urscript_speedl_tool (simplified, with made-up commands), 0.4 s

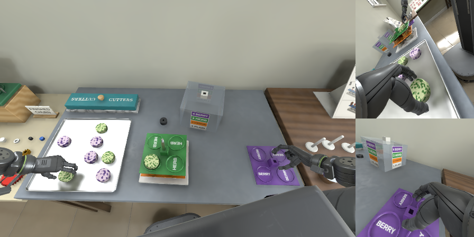R 402 598 240, -47 88 1, 2 1 100, 53, tips 13 6 105, 20 72 105, 5 72 106, -8 33 56, -18 33 50. L -451 628 192, 0 100 0, -95 0 -33, 62, tips 13 -2 104, 20 -76 105, 6 -78 105, -8 -34 55, -18 -33 50. Base. Camera 655, 0 80 60, 100 0 0

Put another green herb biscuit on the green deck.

right: speedl(in_tool([0.000, 0.000, 0.000, 0.00, 0.00, 0.00]), a=5)
right: rq_move(87)
right: set_thumb([0.000, 0.000, 0.000])
right: set_index([0.000, 0.000, 0.000])
right: set_middle([0.000, 0.000, 0.000])
right: set_ring([0.000, 0.000, 0.000])
right: set_little([0.000, 0.000, 0.000])
left: speedl(in_tool([-0.002, 0.000, 0.004, 0.00, 0.00, 0.00]), a=5)
left: rq_move(112)
left: set_thumb([0.001, -0.015, 0.000])
left: set_index([0.000, 0.018, 0.000])
left: set_middle([0.000, 0.015, 0.000])
left: set_ring([0.000, 0.000, 0.000])
left: set_little([0.000, 0.000, 0.000])
set_base([0.000, 0.000, 0.000])
